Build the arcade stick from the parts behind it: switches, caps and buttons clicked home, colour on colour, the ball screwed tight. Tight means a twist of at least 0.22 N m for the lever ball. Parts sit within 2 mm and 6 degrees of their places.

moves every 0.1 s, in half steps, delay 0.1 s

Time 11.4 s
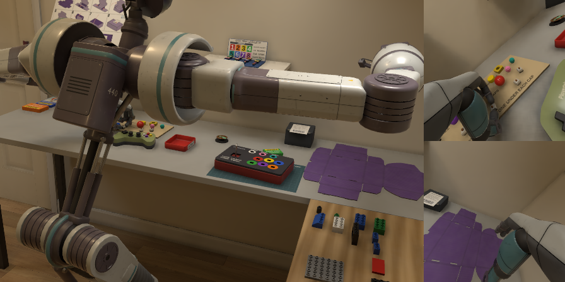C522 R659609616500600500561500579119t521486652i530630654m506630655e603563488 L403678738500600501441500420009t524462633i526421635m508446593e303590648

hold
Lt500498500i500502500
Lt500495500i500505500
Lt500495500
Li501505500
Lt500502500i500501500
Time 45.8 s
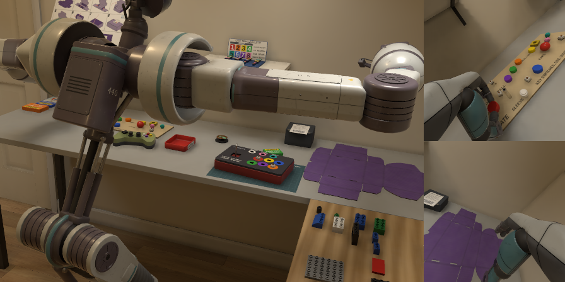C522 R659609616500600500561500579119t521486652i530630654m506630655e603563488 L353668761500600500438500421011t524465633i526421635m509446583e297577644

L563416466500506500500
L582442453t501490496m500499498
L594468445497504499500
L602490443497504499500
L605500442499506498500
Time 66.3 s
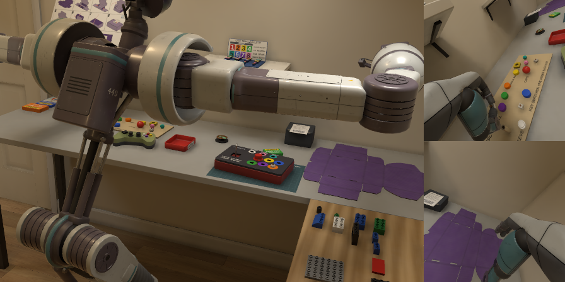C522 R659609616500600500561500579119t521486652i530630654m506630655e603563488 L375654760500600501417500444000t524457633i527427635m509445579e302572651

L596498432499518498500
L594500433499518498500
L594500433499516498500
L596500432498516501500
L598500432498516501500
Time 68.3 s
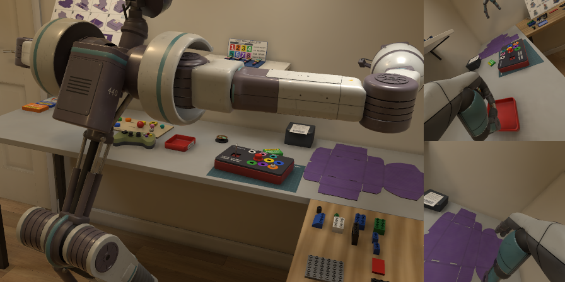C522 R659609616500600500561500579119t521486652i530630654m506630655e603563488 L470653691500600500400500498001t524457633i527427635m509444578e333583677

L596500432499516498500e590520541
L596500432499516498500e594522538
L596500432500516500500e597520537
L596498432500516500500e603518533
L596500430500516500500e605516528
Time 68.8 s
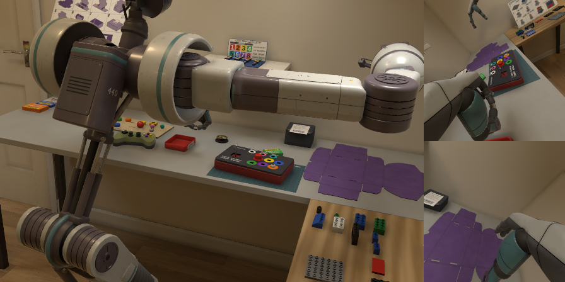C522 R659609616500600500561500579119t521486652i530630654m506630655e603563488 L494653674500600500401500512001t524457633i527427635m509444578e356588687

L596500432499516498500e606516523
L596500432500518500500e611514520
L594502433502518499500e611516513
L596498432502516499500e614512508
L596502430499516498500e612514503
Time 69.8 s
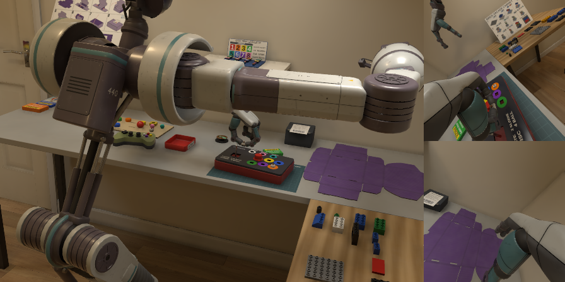C522 R659609616500600500561500579119t521486652i530630654m506630655e603563488 L538655642500600500408500538001t524457633i527427635m509444578e412595691

L522556485501506497500
L506542494499504498500
L500522500
L498510501
hold
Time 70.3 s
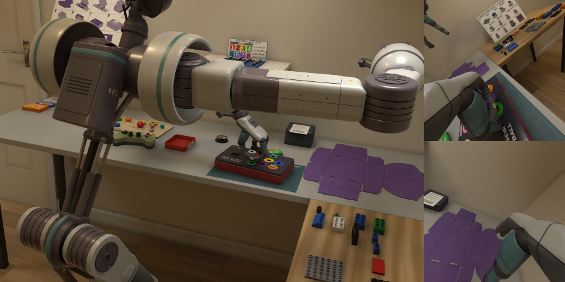C522 R659609616500600500561500579119t521486652i530630654m506630655e603563488 L547667635500600500411500545001t524457633i527427635m509444578e419602688

hold
hold
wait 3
L502504499500494500500
L501506497500490500500
L501508497500490500500
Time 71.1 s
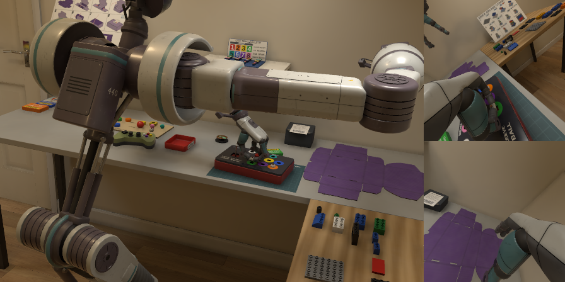C522 R659609616500600500561500579119t521486652i530630654m506630655e603563488 L547668636500600500410500544001t524457633i527427635m509444578e419603687

L500508500
L500508500
L500508500
hold
hold
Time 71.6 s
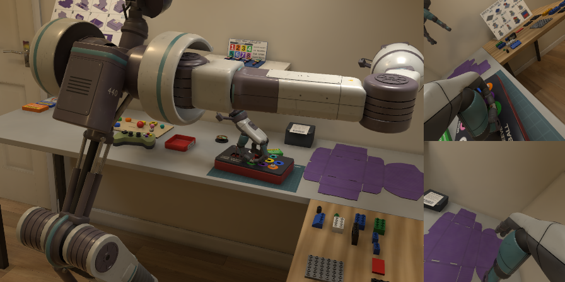C522 R659609616500600500561500579119t521486652i530630654m506630655e603563488 L547670635500600500408500540001t524457633i527427635m509444578e419604687

hold
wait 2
Lt501496498i501504498
Lt500501500i500501500
Li500499500
hold
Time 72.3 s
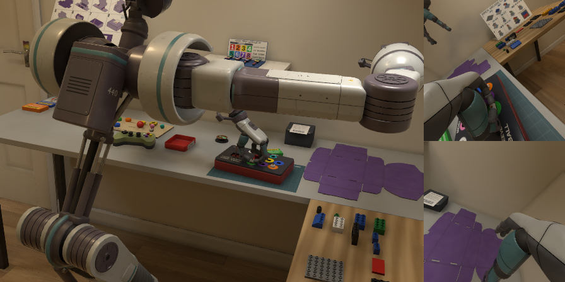C522 R659609616500600500561500579119t521486652i530630654m506630655e603563488 L547670635500600500408500540002t524458633i527427635m509444578e419604687

Lt500500499i500498500
L500502500t500501499
Lt500504500i499495501
Li499495501
Li499495501
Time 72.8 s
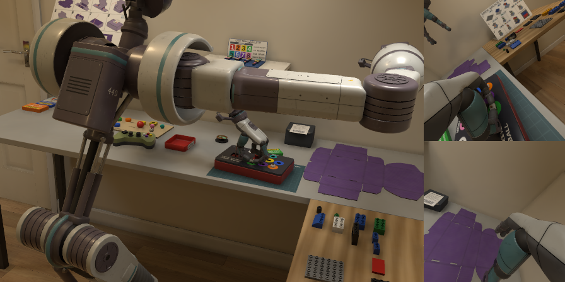C522 R659609616500600500561500579119t521486652i530630654m506630655e603563488 L547670635500600500408500540005t524460632i527425634m509444578e419604687

Li499496501
hold
Li499497501
L500496500t500499500e503490503
L500486500
L495476504i499499501m500500501
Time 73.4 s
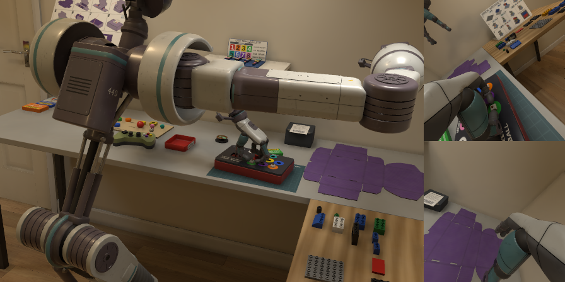C522 R659609616500600500561500579119t521486652i530630654m506630655e603563488 L547669635500600500408500540010t524462633i526419635m509444578e419604687

L483474507t500501500i500502500m500501506
L478480511t500501500m500500507
L478490509m500500507
L485498507m500500507
Lm500501506
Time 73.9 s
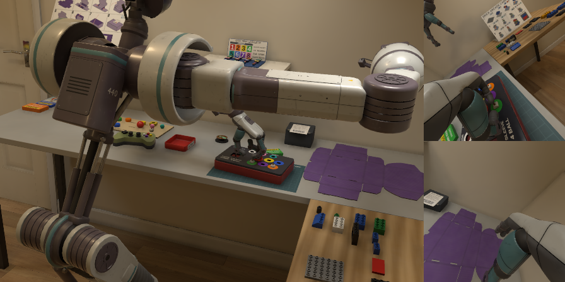C522 R659609616500600500561500579119t521486652i530630654m506630655e603563488 L543665637500600500408500540009t524463633i526421635m509445586e415601689

Lm500501505
hold
hold
hold
L500508500
L500516500
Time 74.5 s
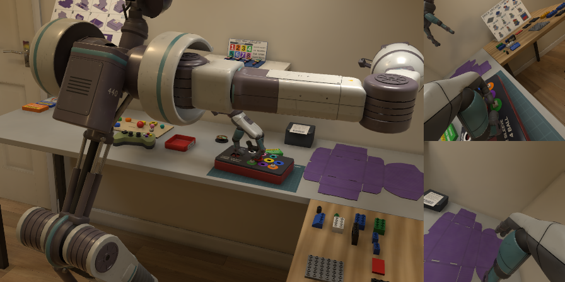C522 R659609616500600500561500579119t521486652i530630654m506630655e603563488 L542665637500600500408500540009t524463633i526421635m509446592e414601689

L500526500
L501530502
L499536503
L497536503i499498504
L494534502i499497505
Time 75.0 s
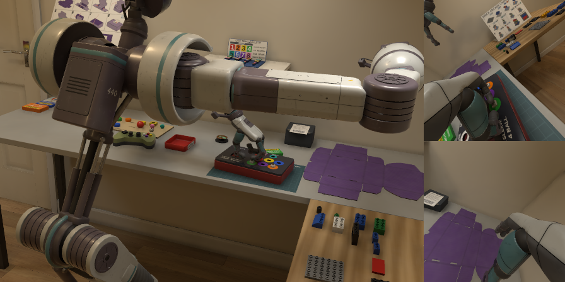C522 R658609615500600500561500579119t521486652i530630654m506630655e603563488 L543668637502600499408502540008t524463633i527423631m509446592e414603688

Li498495507
Li498494508
Li498494509
Li498493509
L494528502i498492509
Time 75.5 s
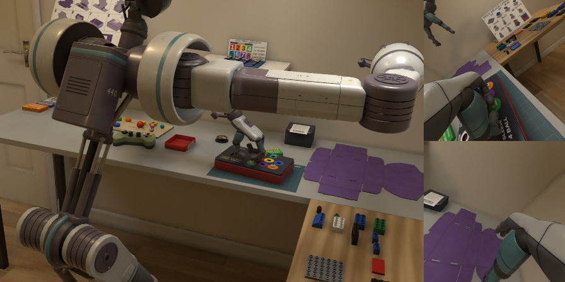C522 R658609615500600500561500579119t521486652i530630654m506630655e603563488 L543668637503600499408503540007t524463633i527424632m509446592e414604688

L494516502i497491509e504492501
L491494505i497491509e502480506
L489462505504496505500i498491508e495466512
L474440519503488503500i498492505
L452428534501482502500i500499499
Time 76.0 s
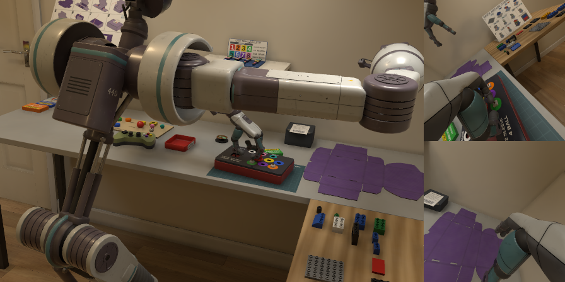C522 R659609616500600500561500579119t521486652i530630654m506630655e603563488 L541663638501600500408501538012t524463633i524415641m509446592e413601689

L424446551501478502500i501505495
L408468562500476500500i501506494
L401488567500474500500i501504496e384484503
L402500568498474501500e381488495
L404500568501474502500e384484490
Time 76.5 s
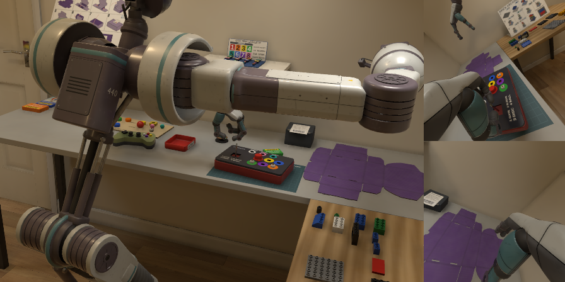C522 R658609616500600500561500579119t521486652i530630654m506630655e603563488 L522653652501600500402501519009t524463633i526420635m509446592e391594692

L403502566501474502500e384488484
L401500567500474500500e387484479
L402502568498474501500
L402500568500474500500
L402502568501474502500
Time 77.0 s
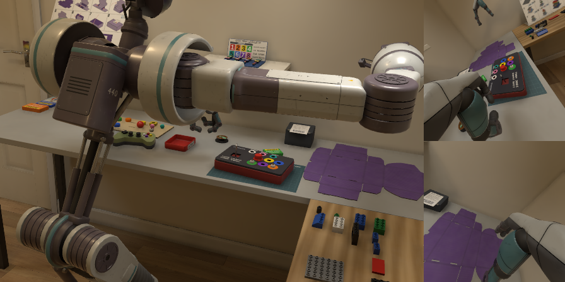C522 R659609616500600500561500579119t521486652i530630654m506630655e603563488 L498653669501600500400501497009t524463633i526420635m509446592e362591688

L401502567501474502500e400478462
L402500568500474500500e405472458
L401500567500474500500
L401500567500474500500
L401502567501476502500
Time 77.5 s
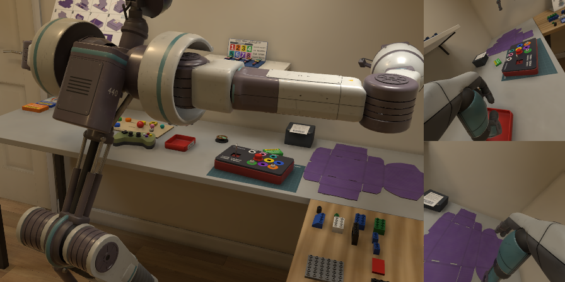C522 R659609616500600500561500579119t521486652i530630654m506630655e603563488 L473653686501600500403501474009t524463633i526420635m509446592e336585678

L402502568501474502500
L404500568500474500500e430472451
L403500566500474500500e436470451
L401500567500474500500e443474451
L401500567500474500500e447476452
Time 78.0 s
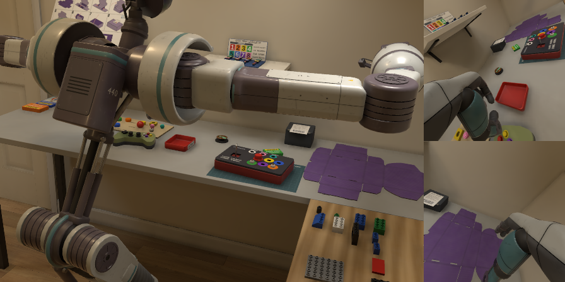C522 R659609616500600500561500579119t521486652i530630654m506630655e603563488 L449653702501600500411501454009t524463633i526420635m509446592e317580666

L402502568500474500500
L402500568500474500500
L401502567501474502500
L401500567501474502500
L403500566500474500500
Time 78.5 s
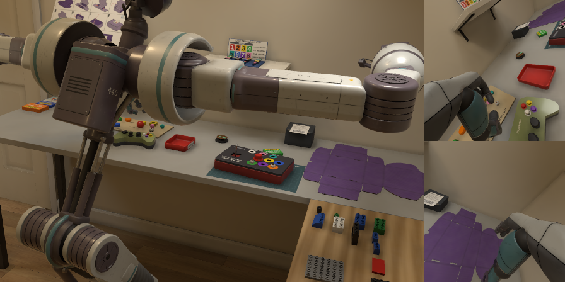C522 R659609616500600500561500579119t521486652i530630654m506630655e603563488 L424653719500600500424500435009t524463633i526420635m509446592e305574654

L402500568500474500500
L402500568500474500500
L402500568501474502500
L403504566501474502500
L403510566501474502500
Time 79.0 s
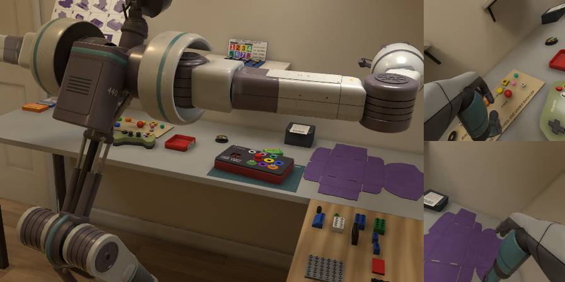C522 R659609616500600500561500579119t521486652i530630654m506630655e603563488 L400653737500600500440500420009t524463633i526420635m509446592e299571647

L410528562502474499500
L421550556502476499500
L439570540501478502500
L464574526501482502500
L485564511503488501500
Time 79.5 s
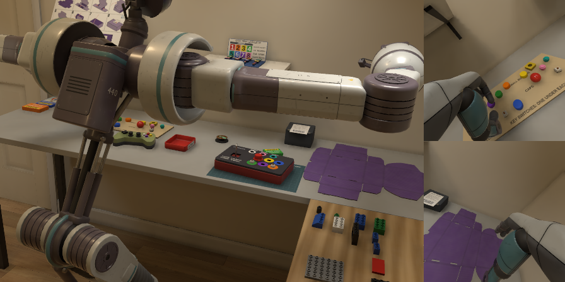C522 R659609616500600500561500579119t521486652i530630654m506630655e603563488 L380663750500600499458500409009t524463633i526420635m509446592e298571645

L497544503
L500524500
hold
L502504499500498500500
hold
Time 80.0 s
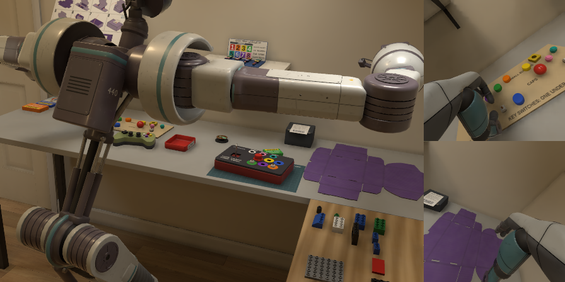C522 R659609616500600500561500579119t521486652i530630654m506630655e603563488 L379671751500600501461501408009t524463633i526420635m509446592e300574647

hold
hold
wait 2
L509508495500502500500e504498507
L517518493e507500510
L521528493500504500500
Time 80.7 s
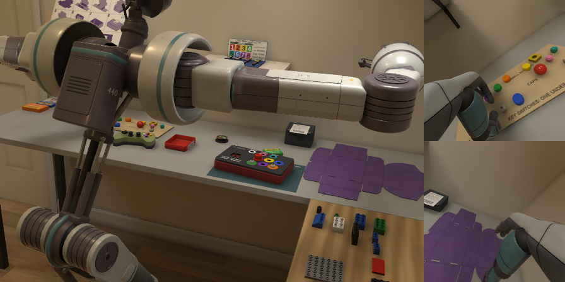C522 R659609616500600500561500579119t521486652i530630654m506630655e603563488 L379672751500600500462500407009t524463633i526420635m509446592e300574647

L515532495
L508528498
L501518497
hold
L500502500
